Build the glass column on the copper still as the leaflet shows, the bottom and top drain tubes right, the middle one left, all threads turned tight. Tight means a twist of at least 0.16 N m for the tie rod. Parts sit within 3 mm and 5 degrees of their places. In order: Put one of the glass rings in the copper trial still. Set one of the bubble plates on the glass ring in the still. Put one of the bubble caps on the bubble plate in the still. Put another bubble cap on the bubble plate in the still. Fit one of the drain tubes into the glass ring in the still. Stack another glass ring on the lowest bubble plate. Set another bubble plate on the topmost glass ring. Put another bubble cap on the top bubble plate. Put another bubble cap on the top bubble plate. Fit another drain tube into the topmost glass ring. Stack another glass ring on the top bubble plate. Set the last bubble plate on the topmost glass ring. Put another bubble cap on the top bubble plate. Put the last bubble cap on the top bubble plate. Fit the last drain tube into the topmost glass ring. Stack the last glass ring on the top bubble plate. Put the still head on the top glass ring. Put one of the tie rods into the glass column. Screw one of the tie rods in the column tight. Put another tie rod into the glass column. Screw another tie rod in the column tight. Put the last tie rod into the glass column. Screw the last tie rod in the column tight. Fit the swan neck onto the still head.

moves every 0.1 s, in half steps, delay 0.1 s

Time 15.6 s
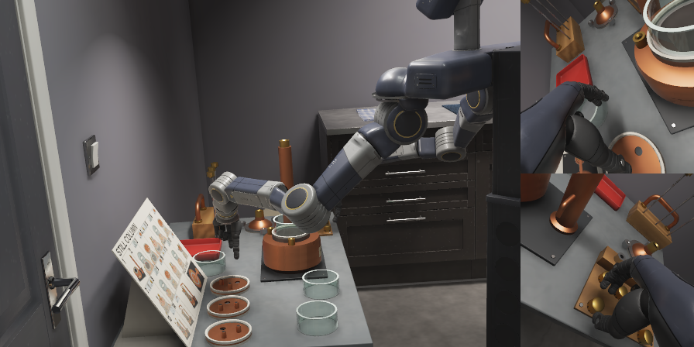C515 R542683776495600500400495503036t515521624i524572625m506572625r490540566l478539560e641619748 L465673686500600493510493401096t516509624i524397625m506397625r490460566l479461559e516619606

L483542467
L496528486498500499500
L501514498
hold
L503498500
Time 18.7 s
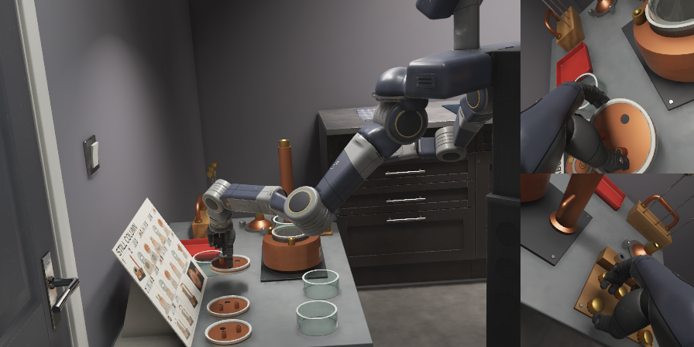C515 R542683776495600500400495503036t515521624i524572625m506572625r490540566l478539560e641619748 L462672680500600493513493401083t515501625i524404626m506404626r490460558l479459553e517620603

L540406523500480500500t500482501r499499499l500499499e489482485
L550414531500474500500e489484491
L557424535501468498500e490488502
L564440538500466497500r500498499
L566452543498466499500
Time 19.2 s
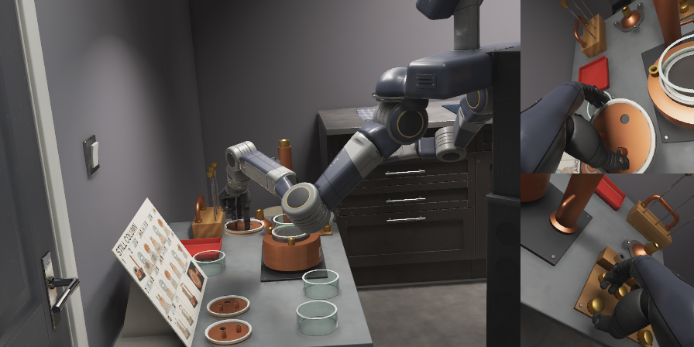C515 R542683776495600500400495503036t515521624i524572625m506572625r490540566l478539560e641619748 L475649688502600494536493407083t515501625i524404626m506404626r490459557l478458551e516616599

L566462543500464500500
L566470540501464498500
L566476540501464498500
L565482541500464500500
L563492540498466499500e492496556
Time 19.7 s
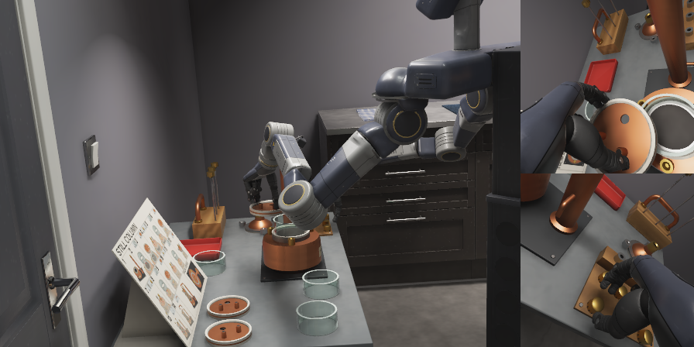C515 R542683776495600500400495503036t515521624i524572625m506572625r490540566l478539560e641619748 L493641699504600495566493425083t515501625i524404626m506404626r490457556l478458551e515617608

L558502536498470499500e496498554
L545516527498476499500e502506544
L533532517498484499500e509514526
L518532507500492500500e511514509
L504524501e508512499
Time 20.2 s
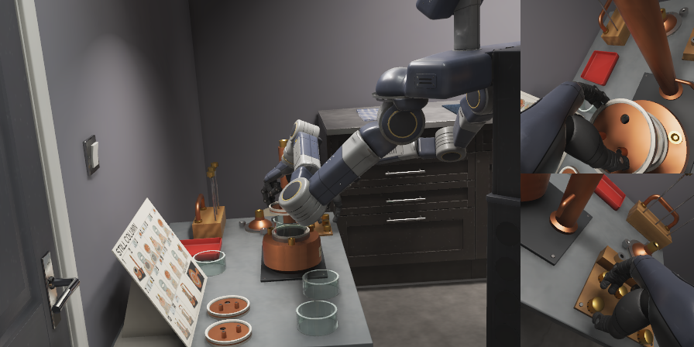C515 R542683776495600500400495503036t515521624i524572625m506572625r490540566l478539560e641619748 L505646707506600495581492442083t515501625i524404626m506404626r490457556l478458551e515619620

L501512498e504506498
hold
hold
L501496498
L501498498
L500504497503500500500
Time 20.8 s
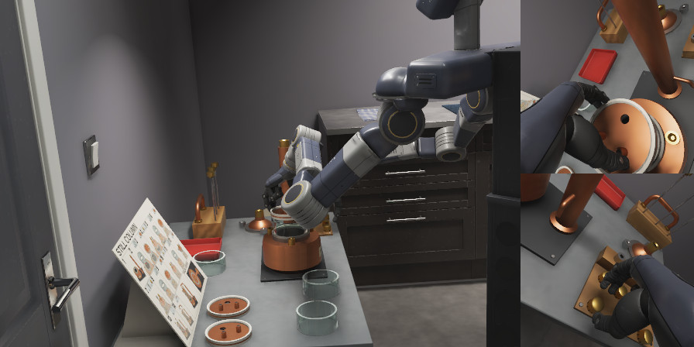C515 R542683776495600500400495503036t515521624i524572625m506572625r490540566l478539560e641619748 L505649708506600495581492442083t515501625i524404626m506404626r490457556l478458551e517621620

L501512496506500500500
L501516496
L501516498
L501510498
Lt499482501i500509501
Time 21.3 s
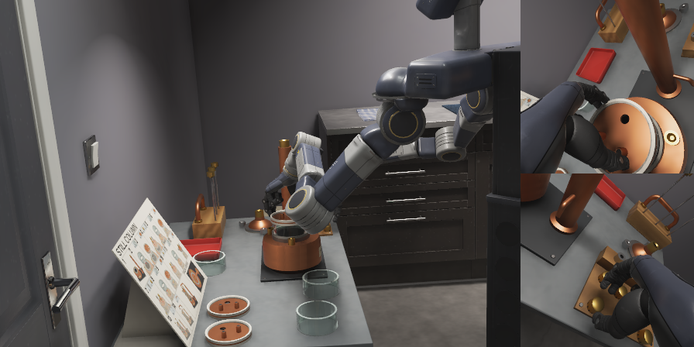C515 R542683776495600500400495503036t515521624i524572625m506572625r490540566l478539560e641619748 L505653707506600498581494442083t515502625i524404626m506404626r490457556l478458551e519623617

hold
hold
R502510501500500503500 L501500498t500491501i500505501m500505500
R502524504 Lt501500500i499500500m500501500
R503530503 Lt500501500i500498500m500498500
R500526500t500504500i500496500m500496500 L501498498t500502500i500497500m500497500
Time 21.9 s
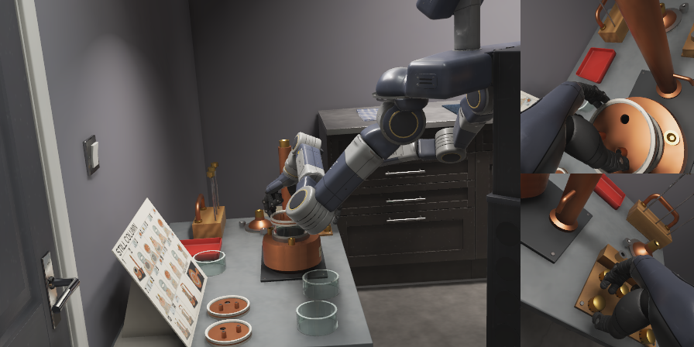C515 R542686776494600500400494503036t515521624i524572625m506572625r490540566l478539560e640620747 L505653707506600498581494442084t515502625i524403626m506403626r490457556l478458551e519623617

R501514498t500512500i500488500m500489500 L501488498t500503500m500496500
Rt500509500i500491500m500491500 L501478498t500503500i500497500
Rt500505499i500498499m500498499r500500499l501500499 L498472493500502500500m500497500r500501501l500501501
Rt501510497i499497498m500497498r500500497l501500498 L493468486502506501500t500502500i500498500r500500503l500502504
R501498498t501516495i499493498m500494497l501500497 L478458471502512501500r500501504l500501503e485480472
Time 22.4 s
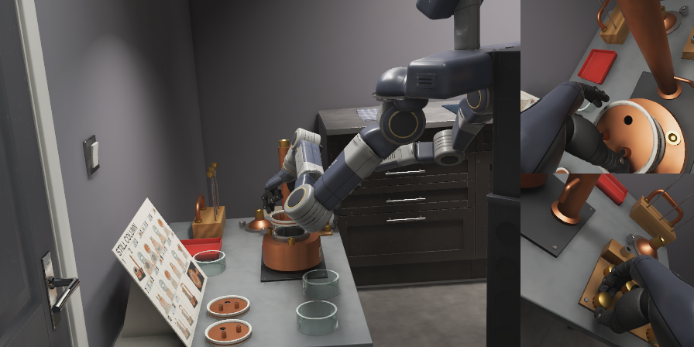C515 R542690777494600500400494503020t515529624i524564625m506564625r490540566l478539560e639621745 L505649707506600498581494441094t515507625i524398625m506399626r490457556l478459552e518622618

Ri499492498r500500497 L464448456502516501500t500504499i500496499m500496500r500502507l501502503e482476456
Rr500500497l501500497 L455440444503520503500t500504499m500496500l501501504e487476447
Rt501511497r500500497 L452436439503524503500r500501505l501501504e489474444
Rt501508498i499494499m500496499r500500497l500500498 L449434436503526503500r500500502e491472445
Rr500500497l500500498 L448436435500526503500r500500502e493470450
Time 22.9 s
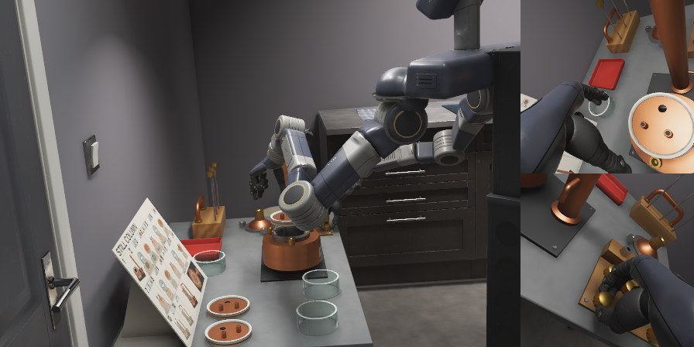C515 R542690777494600500400494503017t515532624i524564625m506563624r490540561l479539555e639621745 L494635695504600499570497428096t515511623i524395625m506394626r490460564l479461558e514616605

Rl500500498 L448440435500524503500r500500501l500500501e495470454
R501496498r500501498l500501498 L448446438502524504500e497472461
R501486498 L456462447502522504500e499480467
R503470497e507486514 L468478457500516503500
R502446491r500501499l500501499 L484496476500510500500
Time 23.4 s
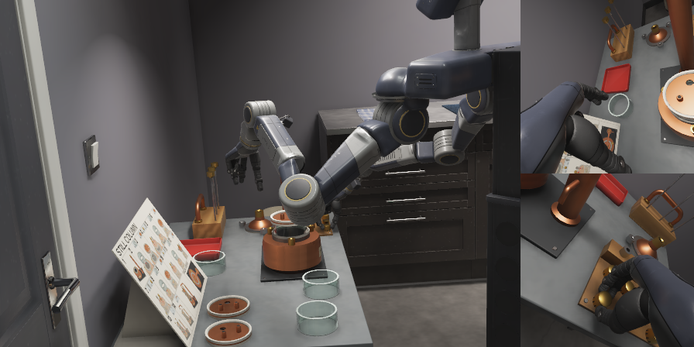C515 R542688777494600500400494503018t515531624i524564625m506563624r490540558l479540552e639621746 L480620678500600500551500414096t515512623i524395625m506394626r490460566l479461559e514609592

R504424483 L495510491500504500500
R502416463500502500500 L500510497
R502418442500504500500t501510497r499501499l500501499
R502430423498504499500t501512497i499493498m500495498e521486512
R501442412498506499500t501514496m500494498r500501499
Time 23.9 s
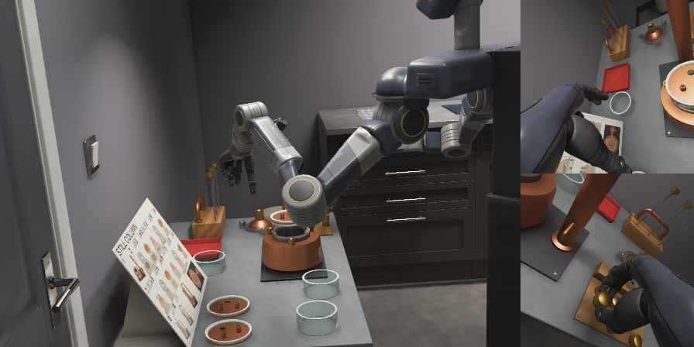C515 R542671770494600501400494504018t515531624i524564625m506563624r490541557l478541552e646617750 L477621675500600500547500412096t515512623i524395625m506394626r490460566l479461559e515609590

R499454405500506500500i499492498r500501499
R496462402500506500500t501515495i499491497m499493497
R487466400498506499500
R477464403498506499500e459498497
R466464406499506502500e443492496
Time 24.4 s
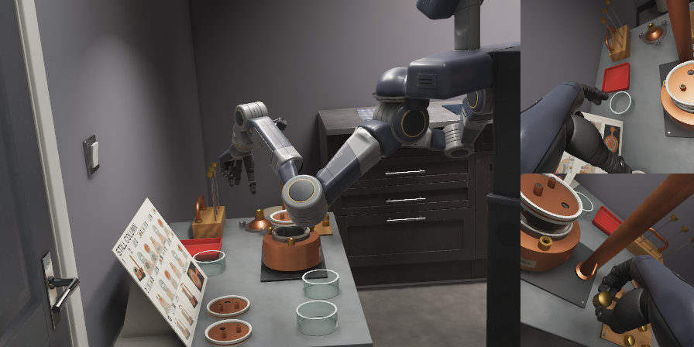C515 R540656742494600501401494510016t515532624i524564625m506563624r490543556l478542551e646617750 L477621674500600500547500412096t515512623i524395625m506394626r490460566l479461559e515609590

R460464411500506500500e430490493
R451464415498506499500e415484489
R443464418500506500500t501510497i499494498m501496499e409478484
R439466423500506500500e407474477
R440472426499504502500e412474468
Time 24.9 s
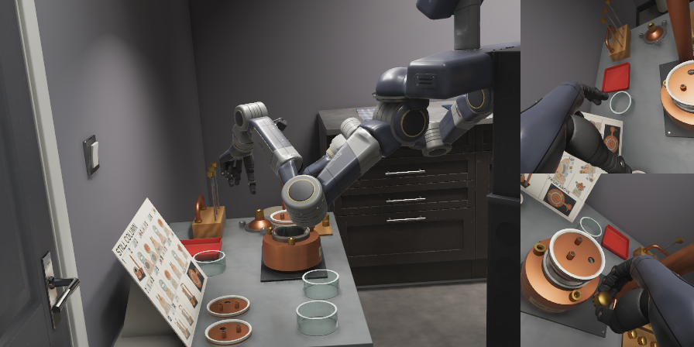C515 R527647718495600501401495516017t515532624i524564625m506563624r490543556l478542551e625614747 L477621674500600500547500412096t515512623i524395625m506394626r490460566l479461559e515609590

R446482437499504502500e426480467
R459494450502504501500e443486468
R476508469
R492514488t502510497
R503512497499500502500
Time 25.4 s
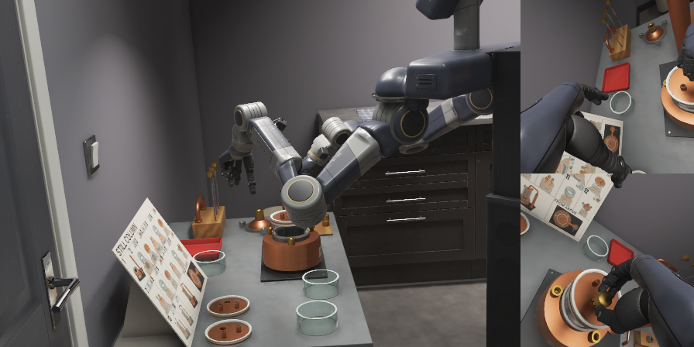C515 R514644702495600502402495520017t515532624i524564625m507563625r490543556l478542551e608609739 L477621674500600500547500412096t515512623i524395625m506394626r490460566l479461559e515609590

hold
hold
hold
R503510503
R505520504
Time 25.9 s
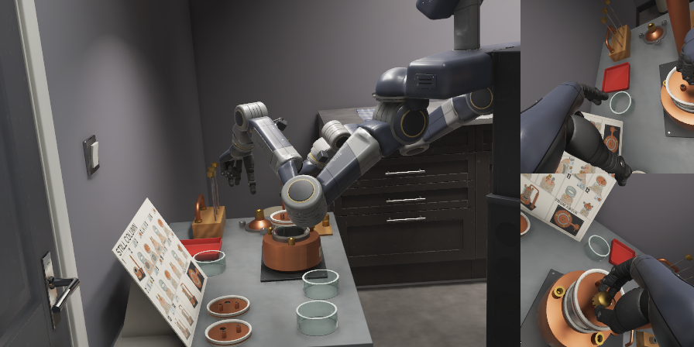C515 R514645702494600501402494520017t516531624i524564625m507563625r490543556l478542551e608610738 L477621674500600500547500412096t515512623i524395625m506394626r490460566l479461559e515609590

R505524504
R503524503
R503514500
hold
R503498500500502500500
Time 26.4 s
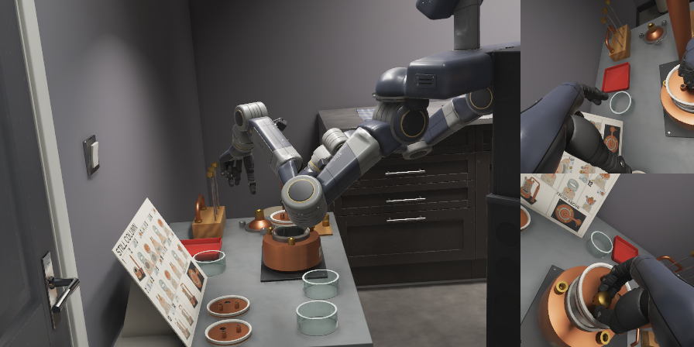C515 R514651702494600501402494520017t516531624i524564625m507563625r490543556l478542551e610613738 L477621674500600500547500412096t515512623i524395625m506394626r490460566l479461559e515609590

hold
R503498500500500500500
Rt500508498i499495499m499496499
Rt500503500i500498500m500499500
Rt500499500i500501500m500501500
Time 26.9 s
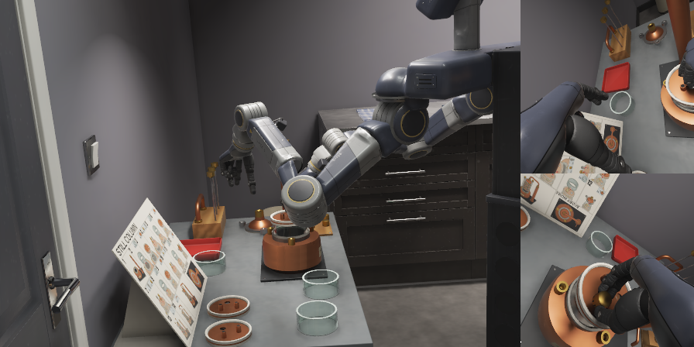C515 R514651702495600501402495520017t516531624i524564625m506563625r490543556l478542551e609613737 L477621674500600500547500412096t515512623i524395625m506394626r490460566l479461559e515609590

Rt500498500i500502500m501502500
Rt500497500i500503500m500503500
hold
Rt500498500i500501500m500502500r500499502l500499501
Rt500498500m500502500r500497503l500500503
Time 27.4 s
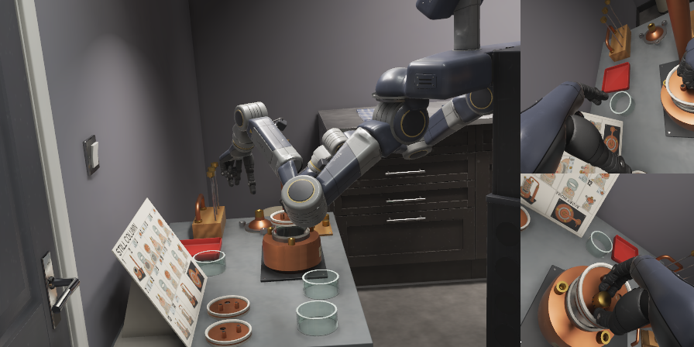C515 R514651702495600501402495520024t515528624i524567625m506566625r490543556l478542551e609613737 L477621674500600500547500412096t515512623i524395625m506394626r490460566l479461559e515609590

R503496500i499501500r500498506l500499504
R503486500r500499504l501498506
R504476501t500499500
R511468509r500501504l500499502
R519466524500502500500t500495500i500504500m500504500r500500504l500500502e510486519
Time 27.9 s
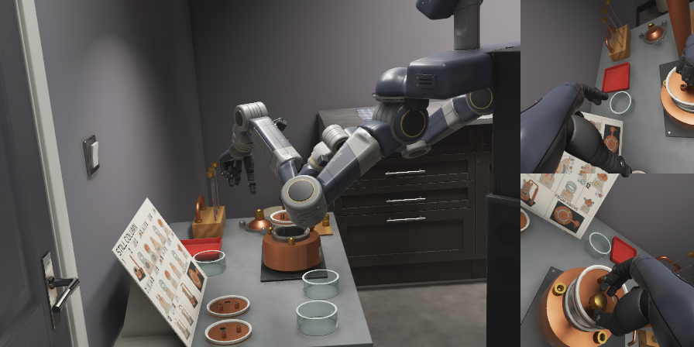C515 R514648703495600501402495520027t515526624i523568625m507568625r490540562l478540557e609612738 L477621674500600500547500412096t515512623i524395625m506394626r490460566l479461559e515609590

R535482545500506500500r500501503e531494529
R549502562500510500500m500504500r500500502
R557518572498510499500
R558526577500510500500l501499501
R557532579500510500500e575524516
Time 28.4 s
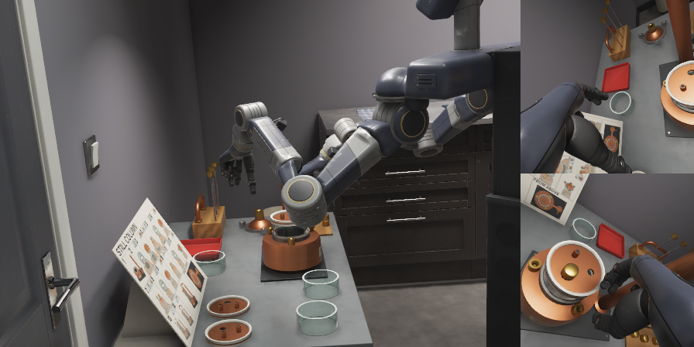C515 R525647718495600501404495527036t515521624i523572625m507572625r490541566l478540559e621613745 L477621674500600500547500412096t515512623i524395625m506394626r490460566l479461559e515609590

R554536579500510500500e572518514
R547538581500510500500
R541538584500510500500
R536538588500510500500
R529536590500510500500e536502504
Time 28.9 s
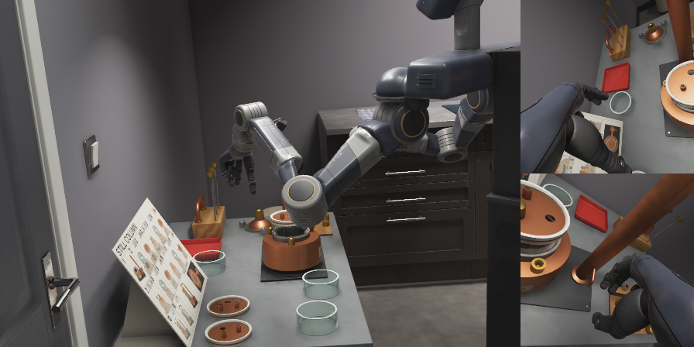C515 R537657739495600502407494536036t515521624i523572625m507573625r490540566l479539560e640620747 L477621674500600500547500412096t515512623i524395625m506394626r490460566l479461559e515609590

R522536592501510498500e523494506
R515536594501510498500e513494506
R508536593500510500500e502494504
R505536593500510503500e493492505
R504538592502510501500e485490506
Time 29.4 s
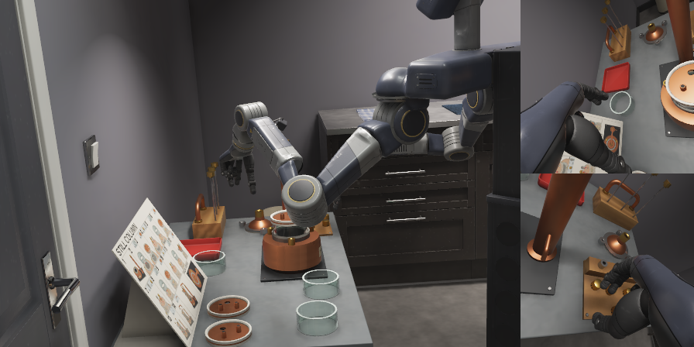C515 R542667765496600502411495545036t515521624i523572625m507573625r490540566l479539560e647619748 L477621674500600500547500412096t515512623i524395625m506394626r490460566l479461559e515609590

R503540589502510501500e476490506
R500542578502508501500
R501542564502506501500
R500534537502504501500
R501526514
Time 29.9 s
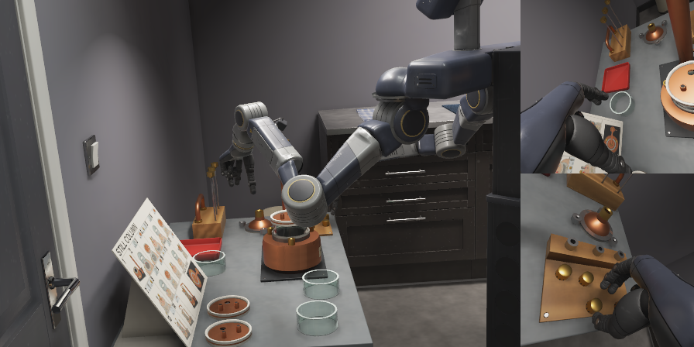C515 R542680790495600502415495552036t515521624i523572625m507573625r490540566l479539560e641617749 L477621675500600500547500412096t515512623i524395625m506394626r490460566l479461559e515609590

hold
R503502497
hold
hold
R501512498
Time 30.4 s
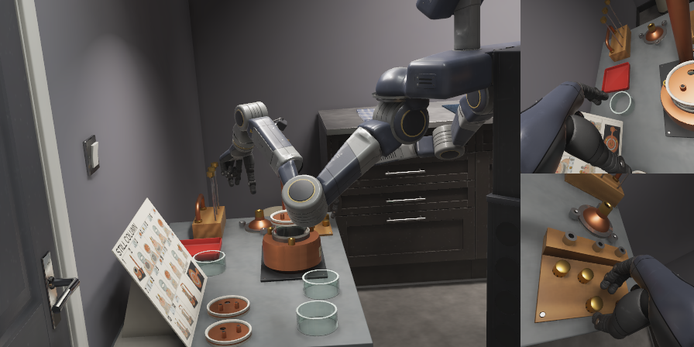C515 R542683790495600503415494552036t515521624i523572625m507573625r490540566l479539560e639618748 L477621674500600500547500412096t515512623i524395625m506394626r490460566l479461559e515609590

R503524500
R503528500498500499500
R501526498
R503516497
hold
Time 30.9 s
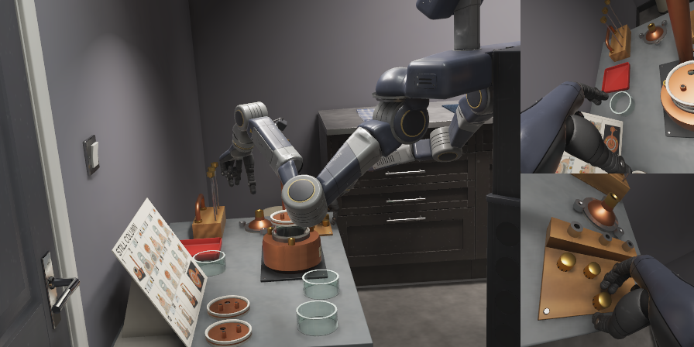C515 R542689790496600502415495552036t515521624i523572625m507573625r490540566l479539560e637619747 L477621674500600500547500412096t515512623i524395625m506394626r490460566l479461559e515609590

hold
Rt500504500i500496500m500496500
Rt500512500i500488500m500488500
hold
Rt500504499i500498499m500498499l500500499
Rt501510497i499496498m499497498r500500497l500500498
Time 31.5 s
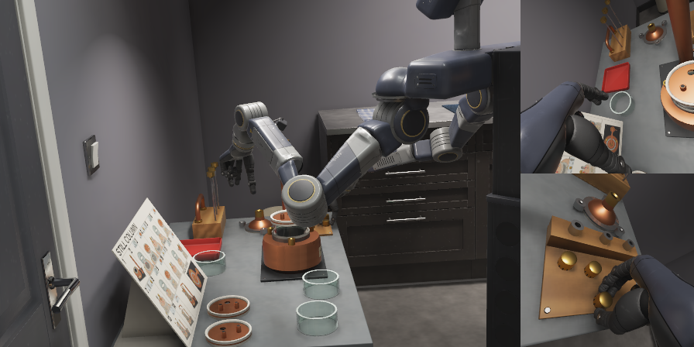C515 R542690790496600502415495552020t515529625i524563626m507564625r490540566l479539560e637619747 L477621674500600500547500412096t515512623i524395625m506394626r490460566l479461559e515609590

Rt501516495i499493497m499494497l501500497
Rr500500497
R501492498i499492498r500500497l501501497
R503484497t501511497r500500497
R504480485500496500500t501509498i499494499m500496499r500500497l500500498
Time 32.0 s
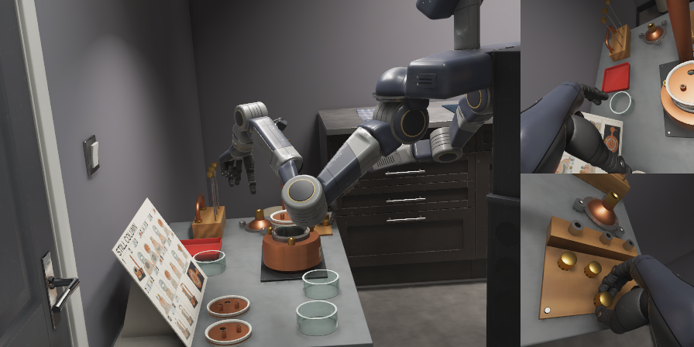C515 R542690790496600502415495552017t515532624i524564625m506563624r490540563l479539557e637619747 L477621674500600500547500412096t515512623i524395625m506394626r490460566l479461559e515609590

R507478470500490500500r500500497l500500498
R509470445500484500500l500500498e533502504
R514460428500478500500t501510497r500501497l500501498e541502503
R515456416500474500500t501511497i499494498l500501498e541504501
R516456409498472499500t501512496i499493498m500495498e537504500
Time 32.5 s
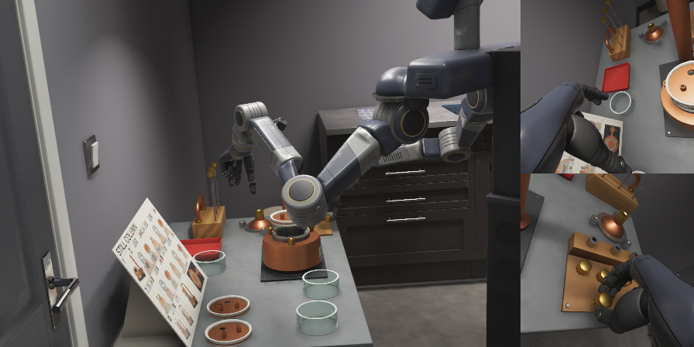C515 R544682779495600502409495542018t515531624i524563625m506563625r490540558l479540553e645620748 L477621674500600500547500412096t515512623i524395625m506394626r490460566l479461559e515609590

R516454406498472499500t502514496i499492498m500494498r499501499l500501499e530500502
R513454407498470499500t502515495i499492497
R506454409498470499500t502515495i499490497m500492497r499501499l500501499
R499452408498470499500r500502499
R489450410498468499500
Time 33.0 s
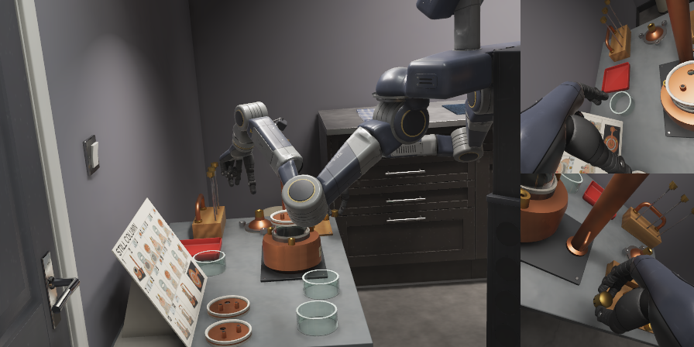C515 R547670757495600501402495519017t515531624i524563625m506563625r490542557l478541551e654620748 L477621674500600500547500412096t515512623i524395625m506394626r490460566l479461559e515609590

R480448412498468499500t501513496i498492498m500495498e468474520
R469448416500466500500t501512497i498493498e451468521
R458448423500466500500t501511497m500496498e438468518
R449448431497468500500i499493498m500496499e427466512
R442450435497470500500e418464504
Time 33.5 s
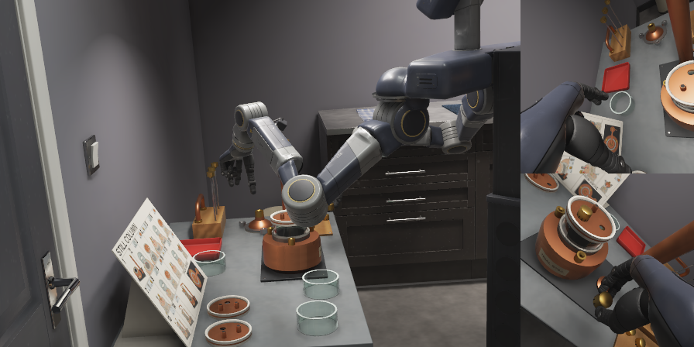C515 R540655730496600500401496484017t515531624i524563625m507563625r490543556l478542551e643613752 L477621674500600500547500412096t515512623i524395625m506394626r490460566l479461559e515609590

R432452441499472502500e412462496
R429454445499472502500t501512497m499495498e408462488
R426456448500470503500e409462478
R425460450500472503500t502514496i499492498m500494498
R426472451499472502500t502516495i498491497m500494497
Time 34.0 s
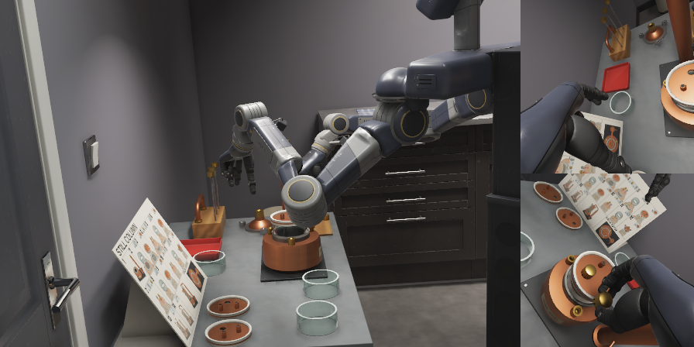C515 R520642714496600498410496457017t515531624i524563625m506563625r490543556l478542551e619603750 L477621674500600500547500412096t515512623i524395625m506394626r490460566l479461559e515609590

R431486455499474502500m500493497
R449508465500480503500
R470528477500488503500m500494498
R486532491
R498526499t501514496i499492498m500495498
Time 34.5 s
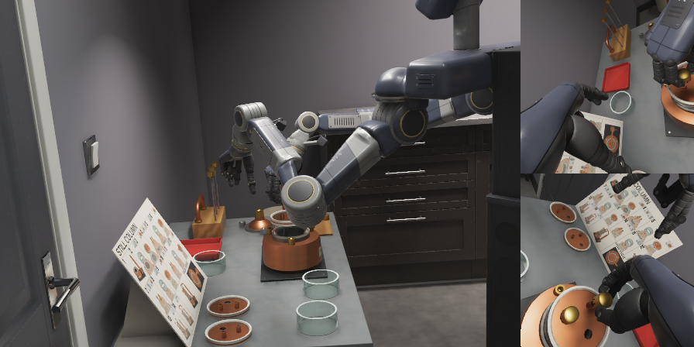C515 R504641703496600497421495439017t515531624i523563625m506562625r490543556l478542551e600599738 L477621674500600500547500412096t515512623i524395625m506394626r490460566l479461559e515609590

R504512501502500501500t501512497i499493498m500496499
Rt501511497
R503498500
hold
R503500500
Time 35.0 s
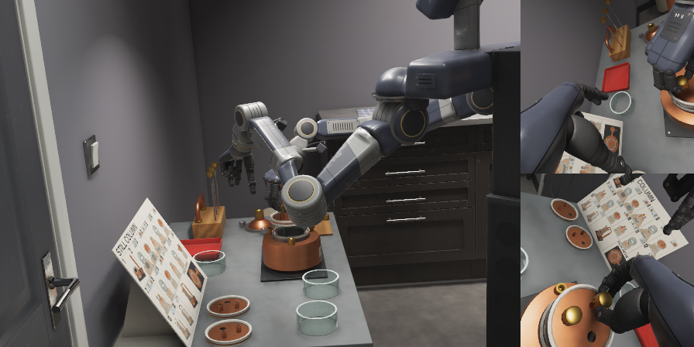C515 R503645703496600497421495438017t515531624i523563625m507563625r490543556l478542551e600600736 L477621674500600500547500412096t515512623i524395625m506394626r490460566l479461559e515609590

R504510501
R506522500
R504526498e495504496
R503524500503500500500
R502512501
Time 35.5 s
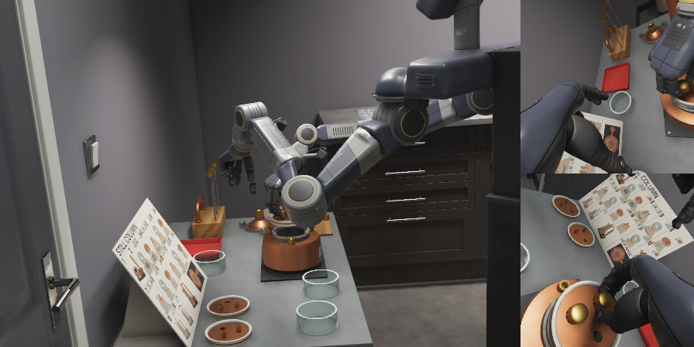C515 R503650703496600497421495438017t515531624i523563625m507563625r490543556l478542551e600601736 L477621674500600500547500412096t515512623i524395625m506394626r490460566l479461559e515609590

R503502500
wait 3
Rt501508498i500495499m500497499
Rt500503499i500498499m500499499
Rt500499500i500501500m500501500
Rt500498500i499502500m500502500
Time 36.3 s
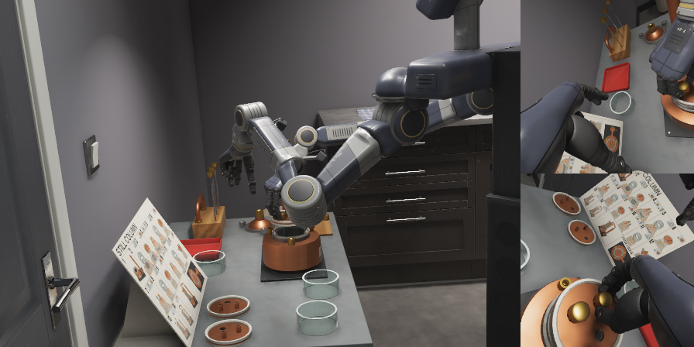C515 R503652703496600498421496438018t515531624i524563626m507563625r490543556l478542551e600602736 L477621674500600500547500412096t515512623i524395625m506394626r490460566l479461559e515609590

Rt500497500i499503500m500503500
Rt500497500i500504500m500504500
Ri500503500
Rt500498500r500499502l500499501
Rr500498506l501498505 L503500500
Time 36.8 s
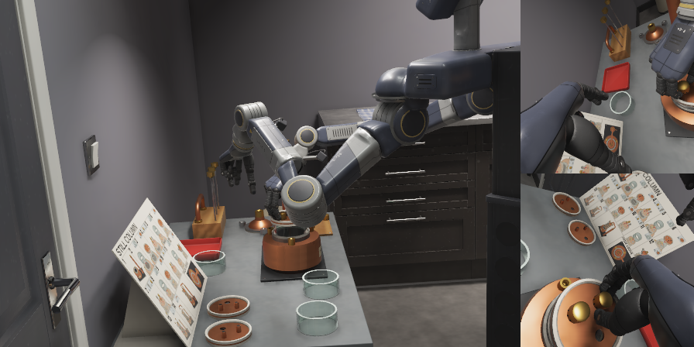C515 R503652703496600498421496438026t515527624i523568625m507567625r490543556l478542551e600602736 L477621674500600500547500412096t515512623i524395625m506394626r490460566l479461559e515609590

Rr500498504l500498504 L498508506500498500500
R503496500i501500500r500498506l501499506 L489520517500496500500
R503486500r500499505 L477540530500492500500
R506472502l501500504 L466556544502488501500
R518464513500506500500l500500502 L458568553500486503500
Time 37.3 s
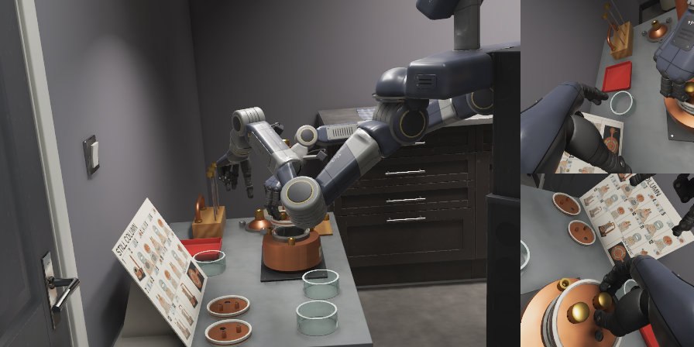C515 R503650703496600498421496438028t515526624i524568626m507568625r490540563l479539557e600601736 L473626678501600500550500413096t515512623i524395625m506394626r490460566l479461559e515611593

R533462525500512500500t500498500i500502500m500502500r500500501 L455574556499486502500
R555476546498520499500 L455578559500484500500e492508550
R575496563498528499500 L454578558502484501500e492504553
R583510569500532500500 L452576557500484503500e494504560
R581518571500534500500 L454576558500484503500e495502569
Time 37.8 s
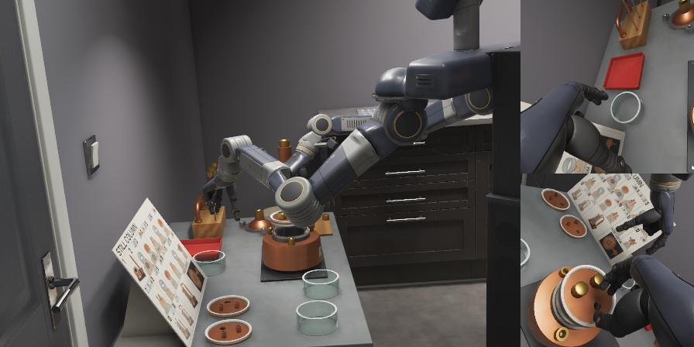C515 R514644713496600498413496451032t514524624i524570626m507570625r490540566l478539559e613602747 L460647694501600500562499421096t515512623i524395625m506394626r490460566l479461559e513614607

R572524576498534499500 L454578555502484504500e495498571
R558528583498536499500 L455580554502484504500
R540528589500538500500e556516508 L459578549502486501500
R522528592500538500500e535508506 L467570540502490501500
R498528595501536498500 L479552525500492503500
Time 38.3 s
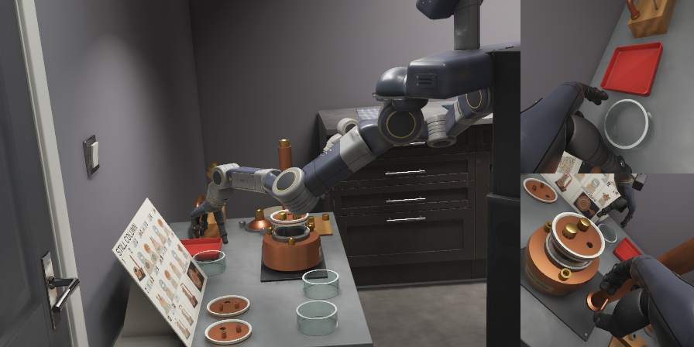C515 R531651736495600499401495484032t514524624i524570626m507570625r490540566l478539559e636609753 L447670709501600500572499431096t515512623i524395625m506394626r490460566l479461559e512613627

R480528595501536498500 L491532511
R464526593502534501500 L499512502
R453526591502534501500e448488490 L501502498
R449534588502532501500e433484486 L503498497502500501500
R452544582502530501500e428488476
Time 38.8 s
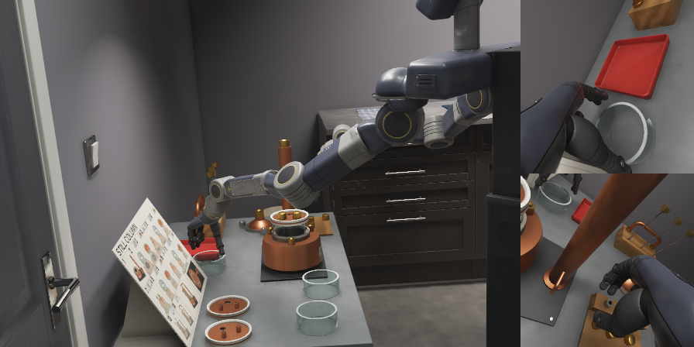C515 R524659762496600500402496519032t514524624i524570626m507570625r490540566l478539559e630608752 L444678712500600500575500433096t515512623i524395625m506394626r490460566l479461559e513612635

R462556564502524501500e432496469
R474564543503516503500e440504465 L503498500
R486552522503508503500
R496534505
R500516497
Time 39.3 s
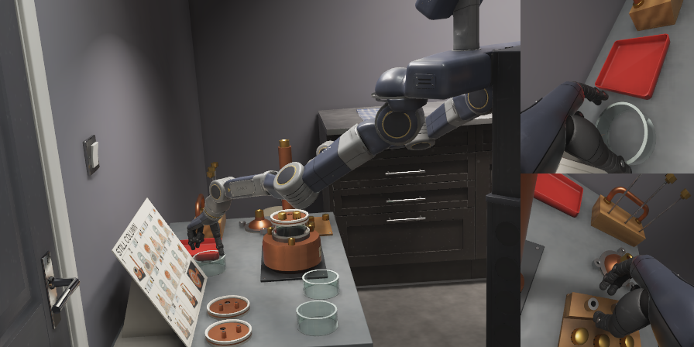C515 R515674778496600501407495537032t514524624i524570626m507570625r490540566l478539559e615608745 L444678712500600500575500433096t515512623i524395625m506394626r490460566l479461559e513612635

hold
hold
hold
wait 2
R505498497 L504496498
hold
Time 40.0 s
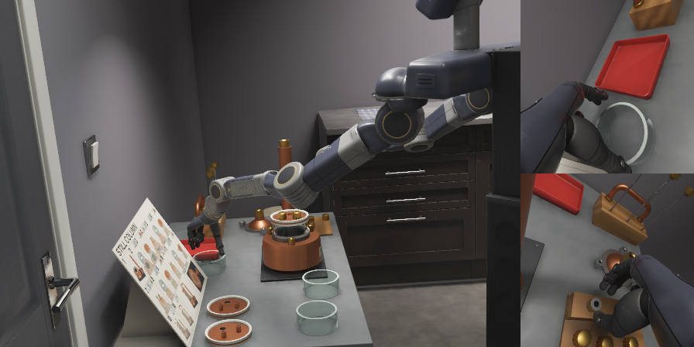C515 R514677778495600502407495537032t514524624i524570626m507570625r490540566l478539559e614609744 L444678712500600500575500433096t515512623i524395625m506394626r490460566l479461559e513612635

hold
hold
R504510498
R504522498
R503526497
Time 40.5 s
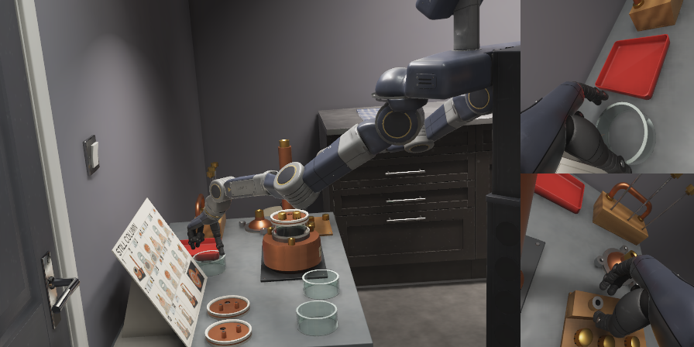C515 R515679778495600502407495537032t514524624i524570626m507570625r490540566l478539559e614609743 L444678712500600500575500433096t515512623i524395625m506394626r490460566l479461559e513612635

R503524497
R504514498
hold
hold
Rt501504500i500495500m500496500
Rt501512500i500488500m500488500
